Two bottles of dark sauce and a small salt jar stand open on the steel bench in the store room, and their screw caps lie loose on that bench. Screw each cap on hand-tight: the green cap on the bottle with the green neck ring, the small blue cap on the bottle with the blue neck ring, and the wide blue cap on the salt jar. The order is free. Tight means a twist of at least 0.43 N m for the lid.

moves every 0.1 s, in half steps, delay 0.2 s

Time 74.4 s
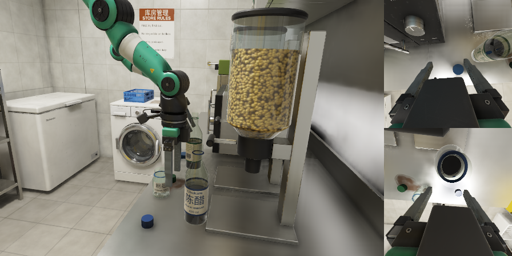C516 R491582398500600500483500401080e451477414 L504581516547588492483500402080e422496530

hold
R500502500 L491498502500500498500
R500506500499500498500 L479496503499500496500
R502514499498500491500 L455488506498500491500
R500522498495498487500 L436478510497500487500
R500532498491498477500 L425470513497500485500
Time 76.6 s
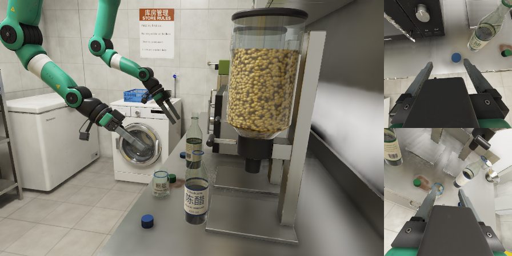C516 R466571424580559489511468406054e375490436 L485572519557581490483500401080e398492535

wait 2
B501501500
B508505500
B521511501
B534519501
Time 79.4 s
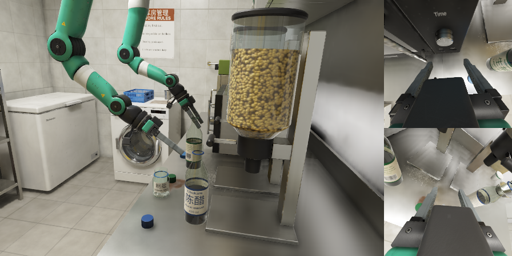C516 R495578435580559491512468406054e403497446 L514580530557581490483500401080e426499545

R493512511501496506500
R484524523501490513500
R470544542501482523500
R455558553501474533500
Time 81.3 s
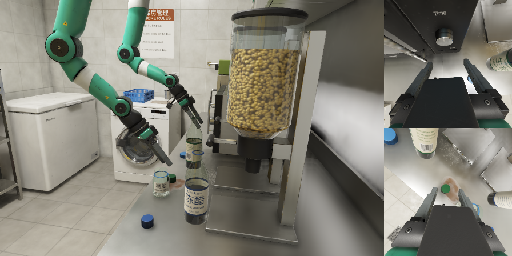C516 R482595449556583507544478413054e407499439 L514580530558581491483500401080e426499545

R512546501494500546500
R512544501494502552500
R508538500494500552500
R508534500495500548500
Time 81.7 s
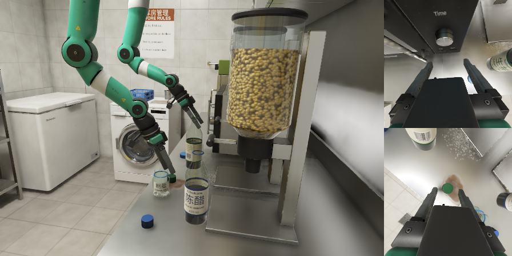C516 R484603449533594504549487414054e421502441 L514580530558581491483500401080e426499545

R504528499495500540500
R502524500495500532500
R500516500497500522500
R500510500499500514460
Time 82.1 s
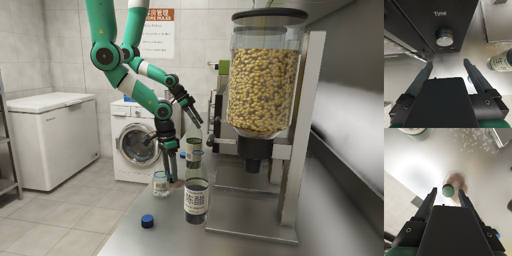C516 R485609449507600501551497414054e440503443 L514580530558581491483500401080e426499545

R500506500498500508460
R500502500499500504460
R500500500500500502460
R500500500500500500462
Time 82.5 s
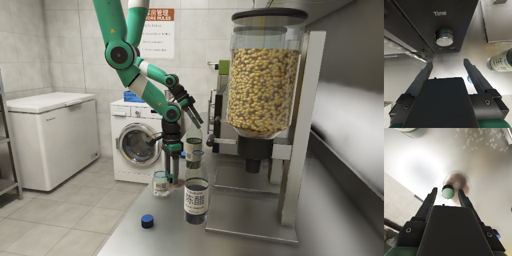C516 R485611449500600500551500414046e446502444 L514580530558581491483500401080e426499545

hold
hold
hold
R500498500500500498500 L491496488499506498500
R500494500501500494500 L480490473497514493500
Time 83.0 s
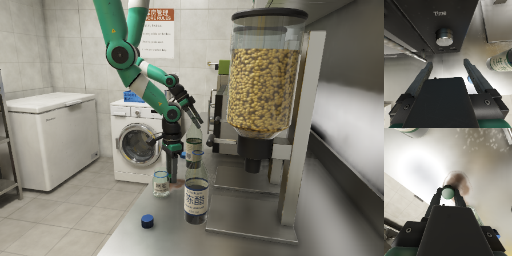C516 R485611449500600500551500414030e447502444 L514580530558581490483500401080e426499545

R500484500501496486500 L462482452496526489500
R497476503503490480500 L450476431495536485500
R498464508502474476500 L445478409492548482500
R501452515499456471500 L447482393488556479500
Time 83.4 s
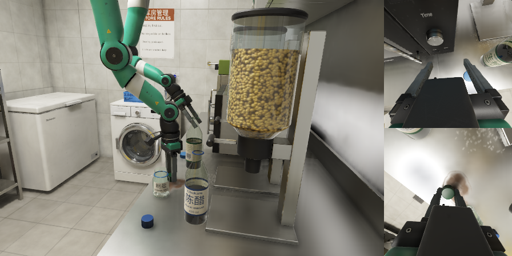C516 R485608449507600501553497415030e439503443 L508577522560577481470500405080e421497550

R501442521495432470500 L460494382487556478500
R500438527488414471500 L468506380488552483500
R501434529484404472500 L478510392489544487500
R501428531480400471500 L483510414492534490500
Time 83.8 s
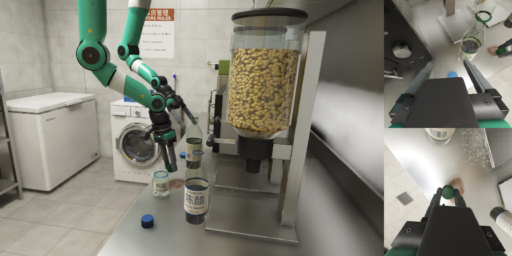C516 R485600452522598504575486435030e426503441 L501575505560569459443500418080e422496558

R497422532478398470500 L488506446495520495500
R492416533475396467500 L492504472497510497500
R490410533473398465500
R488404532471400465500
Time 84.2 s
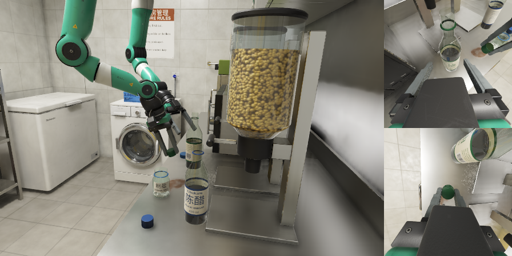C516 R485586457535593510594465494030e413500437 L498577491554563445428500430080e431499559

R487398530470402462500 L500500498
R485394529466404461500
R482392527466408459500
R482394525468414460500
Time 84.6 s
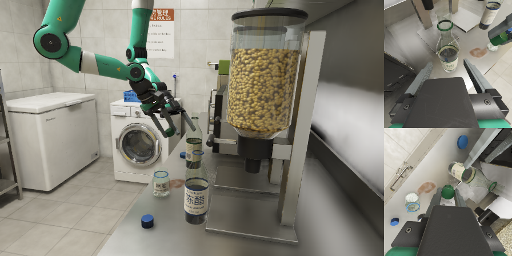C516 R482565463548585520562451562030e399494428 L498577490554563444428500431080e432499559

R485410521473430465500
R488430518478446472500
R493456511486466482500
R497476505492482490500
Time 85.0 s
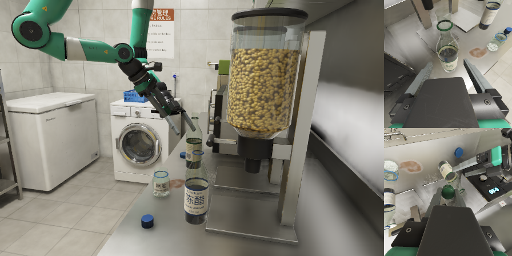C516 R479548467555578529515456589030e393488421 L498577490554563444428500431080e432499559

hold
R500498502
hold
hold
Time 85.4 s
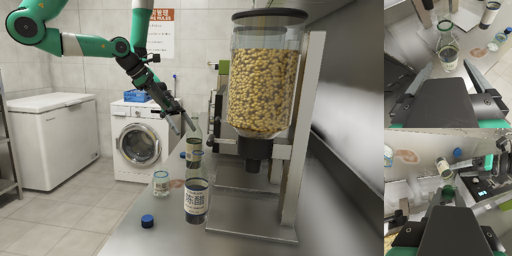C516 R479545468556577531506459591030e392487419 L498577490554563444428500431080e432499559

hold
L505504495
L511512488
L520524476
L528534469
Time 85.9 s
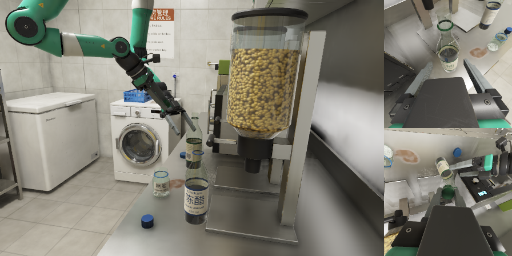C516 R479545468556577531506459591030e392487419 L498577490554563444428500431080e433499558

L536542461
L539546458
L536542461
L530534468
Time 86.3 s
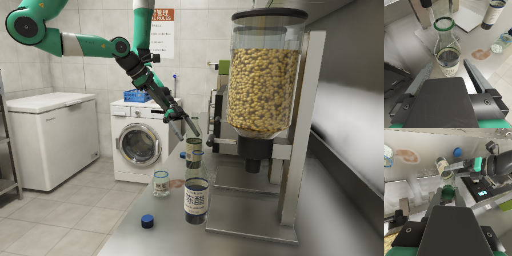C516 R479545468556577531506459591030e392487419 L504584484554563444428500431080e442502549

L519522480502500500500
L511514486
hold
hold
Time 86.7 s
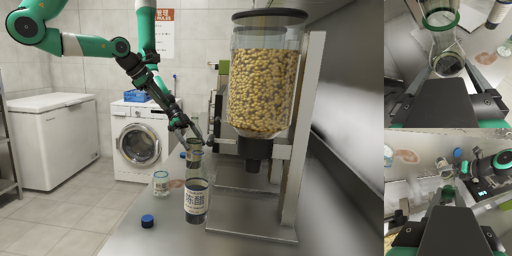C516 R479545468556577531506459591030e392487419 L509589478554563443428500431080e449503541

hold
L500500500500500500460
L500500500500500500460
L500500500500500500460
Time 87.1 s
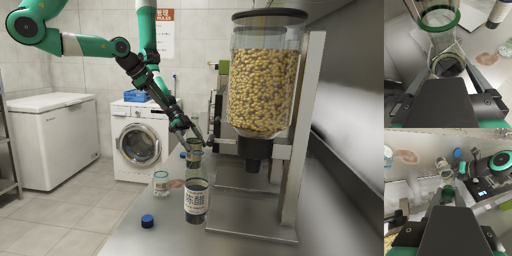C516 R479545468556577531506459591030e392487419 L509590478554563444428500431080e450503540

L500500500500500500460
L500500500500500500490
L500500500500500500490
L500500500500500500490
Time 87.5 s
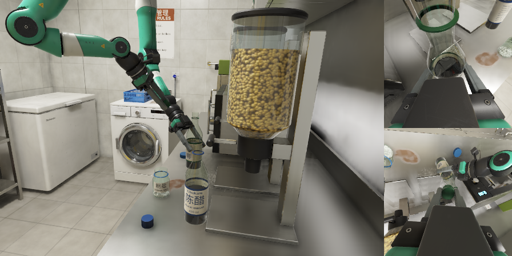C516 R479545468556577531506459591030e392487419 L509590478554563444428500431065e450503540

hold
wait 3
L500496500
L500492500502502500500
L502488500505504497500
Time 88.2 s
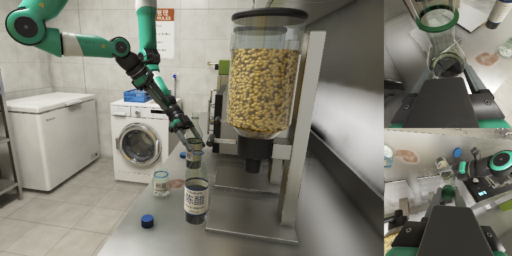C516 R479545468556577531506459591030e392487419 L509590478554563444428500431065e450503540

L502484500508508492500
L500486500511514486500
L500488500517520481500
R500500498 L500492500521524478500
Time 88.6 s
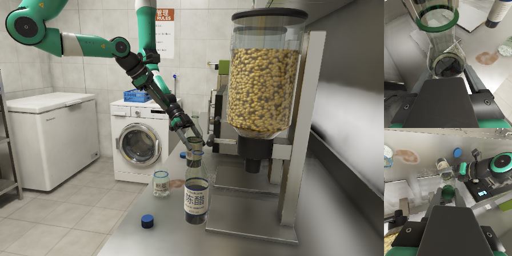C516 R479545468556577531506459591030e392487419 L509588478553564444425505434065e448503542

L500496500524528477500
L500498500524528477500
L502498500524528475500
L502498500526530475500
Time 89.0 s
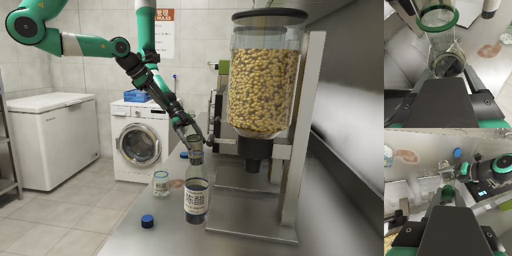C516 R479545468556577531506459591030e392487419 L509587478553564444418524448065e447503543

L501498502526530477500
R500502500 L500498502526530477500
R502504500 L501498502524528477500
R508508502 L501500502521526478500
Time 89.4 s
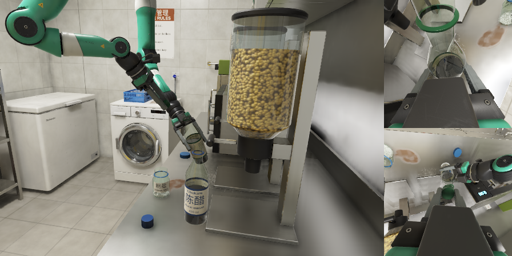C516 R479545468556577531506459591030e392487419 L509587478553565445415544470065e447503543

R511512505 L502500500519524482500
R513516507 L502498500515518487500
R511516507 L500498500510512492500
R507512504
